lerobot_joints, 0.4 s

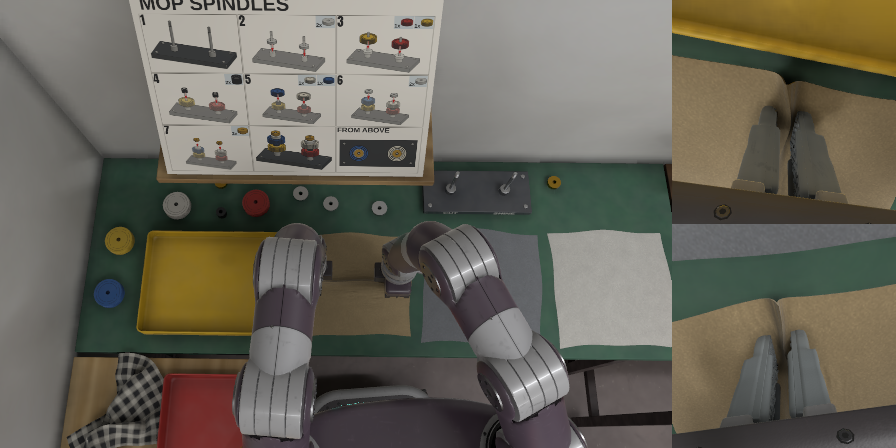R joints -24 44 28 94 0 14 -61, 400 -41 13, 0 0 -100, -100 9 0, 13. L joints -9 37 39 89 0 15 -85, 417 133 13, 0 0 -100, 100 -8 0, 13. Torso joints 738. Base. Camera 108 96 1287, 32 -2 -95, -7 -100 -1
{"right_j1.pos": -23.6, "right_j2.pos": 43.9, "right_j3.pos": 28.1, "right_j4.pos": 94.1, "right_j5.pos": -0.4, "right_j6.pos": 13.8, "right_j7.pos": -61.0, "right_grip.pos": 14, "left_j1.pos": -8.9, "left_j2.pos": 37.4, "left_j3.pos": 39.2, "left_j4.pos": 88.6, "left_j5.pos": -0.4, "left_j6.pos": 14.8, "left_j7.pos": -85.4, "left_grip.pos": 14, "t1.pos": 737.8, "forward.pos": 0.0, "left.pos": 0.0, "turn_left.pos": 0.0}

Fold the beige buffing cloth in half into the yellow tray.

{"right_j1.pos": -23.6, "right_j2.pos": 43.7, "right_j3.pos": 28.1, "right_j4.pos": 94.2, "right_j5.pos": -0.4, "right_j6.pos": 13.9, "right_j7.pos": -61.0, "right_grip.pos": 10, "left_j1.pos": -8.9, "left_j2.pos": 37.4, "left_j3.pos": 39.1, "left_j4.pos": 88.5, "left_j5.pos": -0.5, "left_j6.pos": 15.2, "left_j7.pos": -85.3, "left_grip.pos": 10, "t1.pos": 737.4, "forward.pos": 0.0, "left.pos": 0.0, "turn_left.pos": 0.0}
